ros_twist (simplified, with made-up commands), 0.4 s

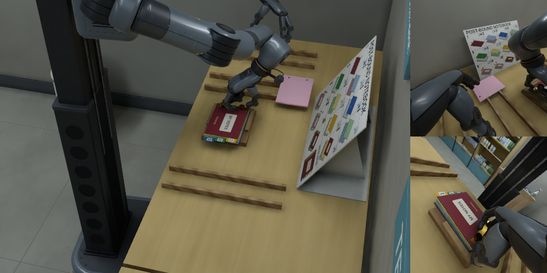R 380 52 44, 1 0 -100, -97 -25 -1, 16, tips 17 24 108, 26 69 109, 6 44 74, -13 41 67. L 435 298 158, -17 -45 -88, -96 27 5, 96, tips 17 12 122, 29 -105 124, 6 -107 125, -18 -107 121. Base. Camera 552 -1443 1288, -14 73 -67, 98 17 -2

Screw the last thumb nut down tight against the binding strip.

right_twist: {linear: {x: -0.002, y: 0.003, z: 0.001}, angular: {x: 0.00, y: 0.00, z: 0.00}}
right_gripper: {position: 0.003}
right_thumb: {thumb_x: 0.001, thumb_y: 0.025, thumb_z: -0.001}
right_index: {index_x: 0.001, index_y: -0.015, index_z: -0.001}
right_middle: {middle_x: 0.000, middle_y: 0.000, middle_z: 0.002}
right_ring: {ring_x: 0.000, ring_y: -0.002, ring_z: 0.000}
left_twist: {linear: {x: 0.000, y: 0.000, z: 0.000}, angular: {x: 0.00, y: 0.00, z: 0.00}}
left_gripper: {position: 0.096}
left_thumb: {thumb_x: 0.000, thumb_y: 0.000, thumb_z: 0.000}
left_index: {index_x: 0.000, index_y: 0.000, index_z: 0.000}
left_middle: {middle_x: 0.000, middle_y: 0.000, middle_z: 0.000}
left_ring: {ring_x: 0.000, ring_y: 0.000, ring_z: 0.000}
cmd_vel: {linear: {x: 0.000, y: 0.000}, angular: {z: 0.000}}
